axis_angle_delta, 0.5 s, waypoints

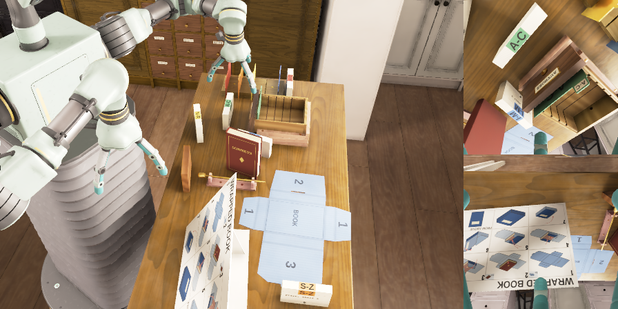R 378 -60 349, 0 0 -100, 0 100 0, 142, tips 0 -82 147, 71 41 147, -71 41 147. L 234 535 181, 2 8 -100, -22 97 7, 142, tips 0 93 140, 80 -46 140, -80 -46 140. Base. Camera 985 -456 1098, -43 55 -72, 79 61 0

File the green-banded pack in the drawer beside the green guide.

right position: 0.1 0.0 0.0; rotation: 0.73 -0.68 0.01 0.1
left position: -1.4 -1.1 0.0; rotation: 0.03 0.03 1.00 36.8; thumb: 0.0 0.1 0.0; index: -0.1 0.0 0.0; middle: 0.1 0.0 0.1
base: 0.0 0.0 0.0
